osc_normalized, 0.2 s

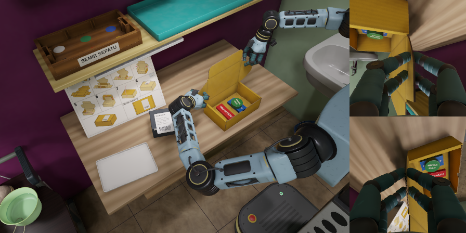R 575 -136 951, 11 24 -96, -94 34 -2, 0, tips 19 -9 130, 19 4 130, -19 7 131, -19 -7 130. L 572 153 908, 32 -78 -54, 93 37 2, 0, tips 18 12 129, 19 -1 128, -19 -4 130, -19 9 130. Base. Camera -45 689 1786, 53 -33 -78, -58 -81 -5

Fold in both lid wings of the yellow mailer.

[-0.058, 0.024, -0.002, 0.019, -0.032, -0.323, 0.99, 0.000, 0.018, -0.013, 0.000, -0.022, -0.023, 0.000, -0.023, -0.026, 0.000, 0.021, -0.019, -0.060, -0.030, -0.008, -0.012, -0.036, 0.327, 1.00, 0.000, 0.000, 0.000, 0.000, 0.007, -0.005, 0.000, 0.009, -0.004, 0.000, -0.008, -0.009, 0.000, 0.000, 0.000]
